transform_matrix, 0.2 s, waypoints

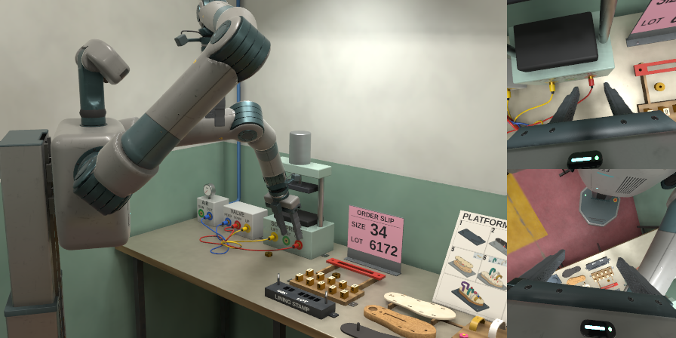R 357 -57 602, 0 0 -100, 0 100 0, 128. L 718 393 99, 32 19 -93, 53 -85 0, 60. Base. Camera 82 -1548 832, 24 94 -23, 97 -25 0
right matrix: -1.000 0.000 -0.003 0.357 0.000 1.000 -0.001 -0.057 0.003 -0.001 -1.000 0.602; gripper: 0.128
left matrix: 0.788 0.527 0.318 0.718 0.490 -0.850 0.193 0.393 0.373 0.004 -0.928 0.099; gripper: 0.060
base: 0.000 0.000 0.000

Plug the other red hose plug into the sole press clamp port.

right matrix: -1.000 0.000 -0.002 0.357 0.000 1.000 0.001 -0.058 0.002 0.001 -1.000 0.602
left matrix: 0.789 0.527 0.316 0.688 0.490 -0.850 0.194 0.375 0.371 0.002 -0.929 0.152
